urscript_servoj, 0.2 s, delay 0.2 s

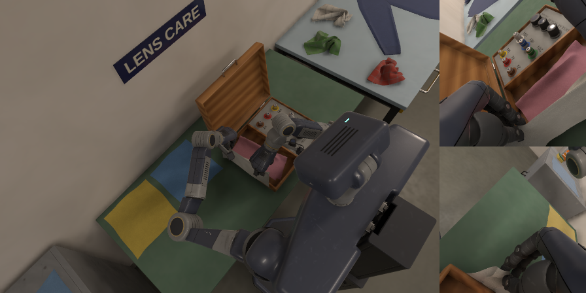R joints 58 41 -79 127 70 -91 -34, 307 -72 137, 8 1 -100, 0 100 1, 0, tips 15 39 124, 24 51 125, 5 51 125, -10 43 56, -22 41 51. L joints 14 69 -70 79 81 -71 -34, 483 -72 151, 7 1 -100, 0 100 1, 0, tips 14 -38 126, 25 -51 126, 6 -51 127, -10 -43 56, -22 -42 51. Torso joints 576. Base. Camera 40 315 1224, 39 -29 -87, -74 -66 -11
servoj([1.0181, 0.7123, -1.3785, 2.2207, 1.2202, -1.5884, -0.5989]) # right
rq_move(255) # right
set_thumb([0.015, 0.039, 0.124]) # right
set_index([0.024, 0.051, 0.125]) # right
set_middle([0.005, 0.051, 0.125]) # right
set_ring([-0.010, 0.043, 0.056]) # right
set_little([-0.022, 0.041, 0.051]) # right
servoj([0.2471, 1.1962, -1.2278, 1.3829, 1.4098, -1.2349, -0.5963]) # left
rq_move(255) # left
set_thumb([0.014, -0.038, 0.126]) # left
set_index([0.025, -0.051, 0.126]) # left
set_middle([0.006, -0.051, 0.127]) # left
set_ring([-0.010, -0.043, 0.056]) # left
set_little([-0.022, -0.042, 0.051]) # left
set_torso([0.576])
set_base([0.000, 0.000, 0.0000])

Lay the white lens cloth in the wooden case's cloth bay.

servoj([1.1060, 0.7199, -1.3923, 2.1667, 1.3099, -1.6196, -0.6661]) # right
set_thumb([0.016, 0.048, 0.121]) # right
set_index([0.023, 0.047, 0.124]) # right
set_middle([0.006, 0.047, 0.123]) # right
set_ring([-0.011, 0.043, 0.056]) # right
set_little([-0.021, 0.041, 0.052]) # right
servoj([0.1640, 1.1711, -1.2173, 1.2569, 1.4416, -1.2207, -0.6328]) # left
set_thumb([0.016, -0.058, 0.121]) # left
set_index([0.022, -0.043, 0.123]) # left
set_middle([0.005, -0.042, 0.123]) # left
set_ring([-0.010, -0.043, 0.055]) # left
set_little([-0.021, -0.042, 0.051]) # left
set_base([0.000, 0.000, 0.0003])
